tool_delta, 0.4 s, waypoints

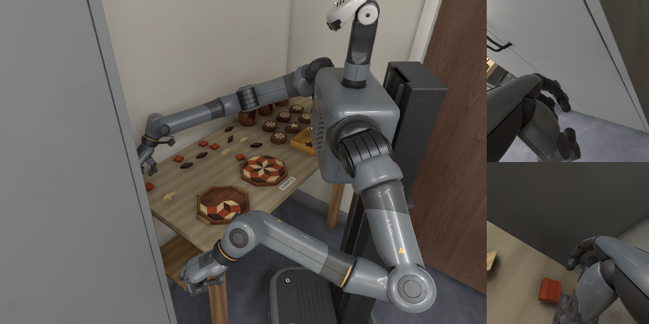R -385 825 1015, 1 100 -1, -72 0 -69, 23, tips 17 20 108, 26 74 109, 6 44 75, -13 40 67. L -108 763 510, 0 100 -1, 99 1 17, 13, tips 17 -26 108, 26 -67 109, 6 -44 74, -13 -40 67. Base. Camera 868, -1 59 80, 100 1 0

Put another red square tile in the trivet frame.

R494501502500499500500t500500501i500500500m500500499r500500499 L500501500500500502501t500500500i500500500m500500500r500500499 B500500500
